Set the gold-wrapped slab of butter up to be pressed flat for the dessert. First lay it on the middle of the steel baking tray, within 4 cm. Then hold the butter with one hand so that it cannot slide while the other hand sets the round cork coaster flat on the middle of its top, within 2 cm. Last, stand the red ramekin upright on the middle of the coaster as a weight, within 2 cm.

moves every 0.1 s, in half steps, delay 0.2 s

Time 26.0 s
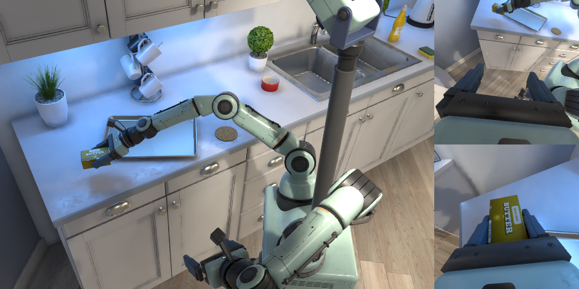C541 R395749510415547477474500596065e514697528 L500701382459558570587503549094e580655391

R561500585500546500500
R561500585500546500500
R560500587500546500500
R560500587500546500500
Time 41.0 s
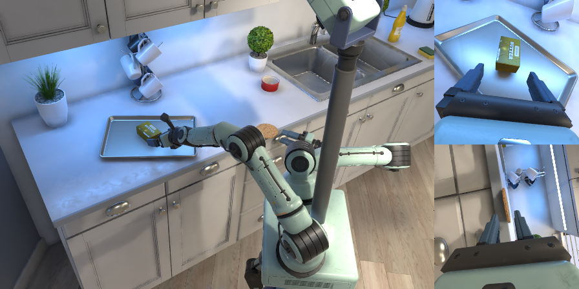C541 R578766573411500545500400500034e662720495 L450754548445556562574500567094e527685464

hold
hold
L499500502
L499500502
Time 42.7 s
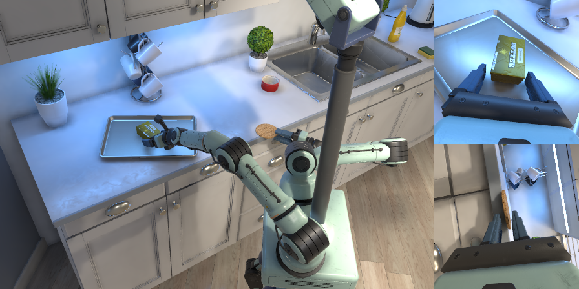C541 R572766576411500545500400500025e662721503 L442763558444556561574500567085e519701468

hold
R502500501500500500497 L500500500500500500497
hold
R500500500500500500497 L498500499500500500497
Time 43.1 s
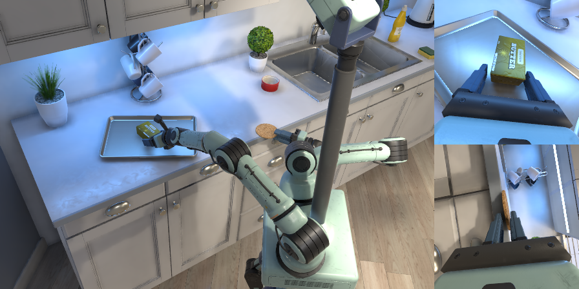C541 R571766576411500545499400500019e662721503 L442763558444556561574500567079e519701468

hold
R500500500500500500497 L500500500500500500497
hold
R500500500500500500497 L500500500500500500497
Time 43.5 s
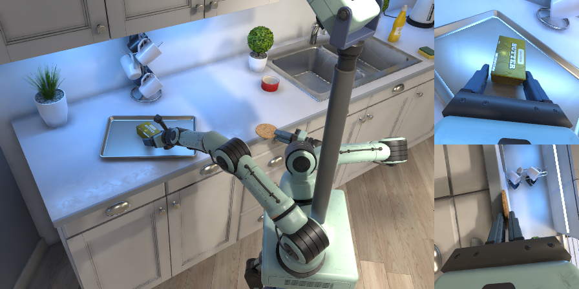C541 R572766576411500545499400500013e662721503 L442763558444556561574500567073e519701468

L500500500
L500500500500500500497
hold
hold
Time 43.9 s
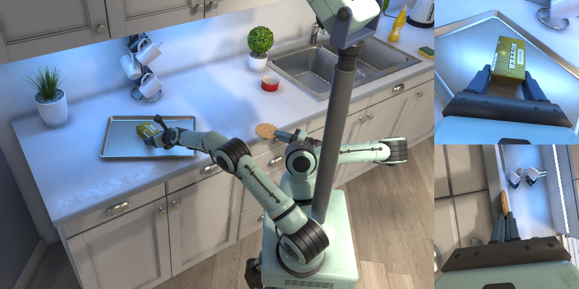C541 R572766576411500545500400500005e662721503 L442763558444556561574500567067e519701468

hold
hold
hold
L503500500
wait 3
R500480500e495474506
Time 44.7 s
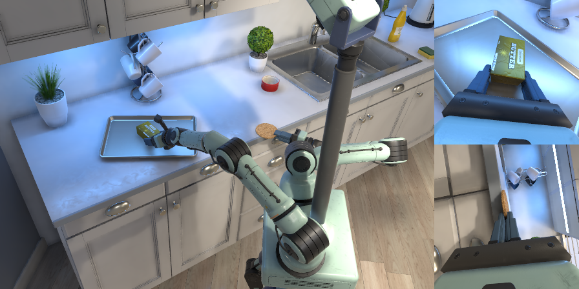C541 R572766576411500545500400500005e662721503 L442763558444556561574500567065e519701468

R495458503500498500500e488442516
R474428512501490498500e475404547
R448414521501480498500e467400569
R419410523501472496500e460414582
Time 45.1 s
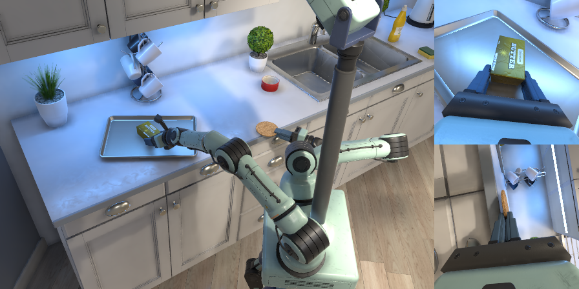C541 R571760577410500544499400500005e660713506 L443763558444556561574500567065e519701468

R404418520501470496500e459438584
R389440509501470496500e462464589
R377462502501470496500
R368480494501470496500
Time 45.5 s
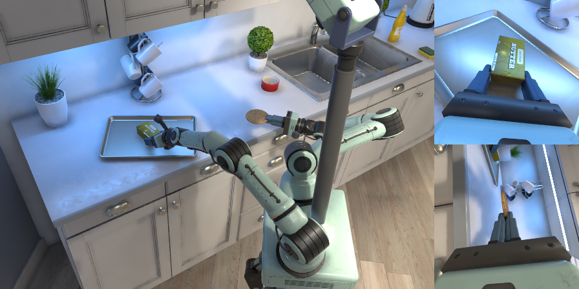C541 R558747580405503530497400499005e655701517 L442763558444556561574500567065e519701468

R365488491501472496500
R367490488500472497500
R367490488501472496500
R366490490501470496500
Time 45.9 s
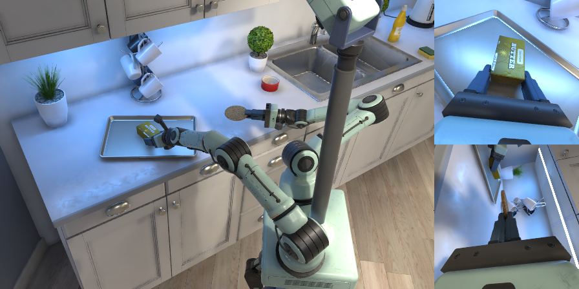C541 R532743579401505510494400498005e646702541 L442763558444556561574500567065e519701468

R366492490501472496500
R366492490501472496500
R369492489501472496500
R369490489501472496500
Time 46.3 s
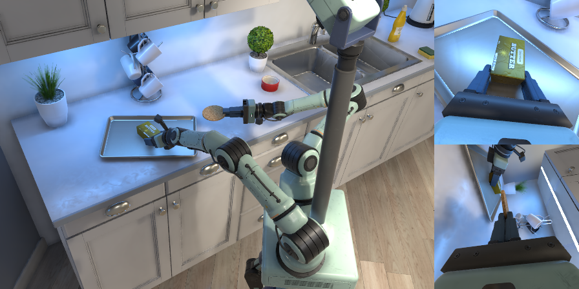C541 R508741577401508492493400496005e630703560 L442763558444556561574500567065e519701468

R369490489501472496500
R369490489501472496500
R368492491501472496500
R369492489501472496500
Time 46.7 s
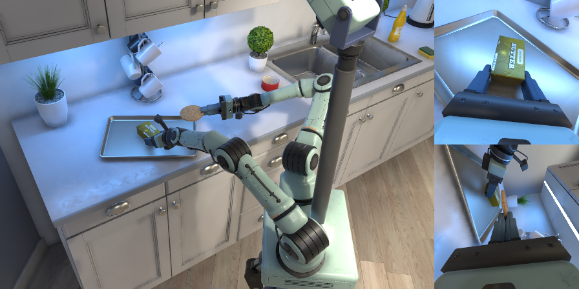C541 R488739575403510477491401494005e613701570 L442763558444556561574500567065e519701468

R370492491501470496500
R373500488502470494500
R380512486501472493500
R399534479501476496500
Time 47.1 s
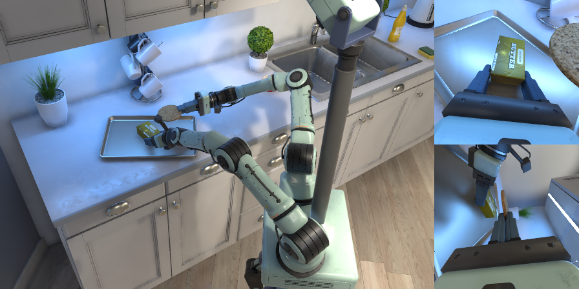C541 R465738573409512460490401492005e587701576 L442763558444556561574500567065e519701468

R425552480500484497500
R453560481501490498500
R471552485501494498500e460536500
R485532490
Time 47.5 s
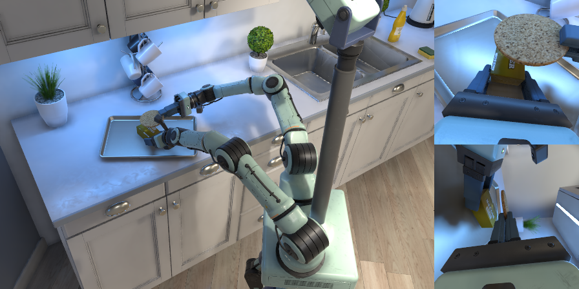C541 R447745570416515447489401490005e562711577 L442763558444556561574500567065e519701468

hold
hold
hold
hold
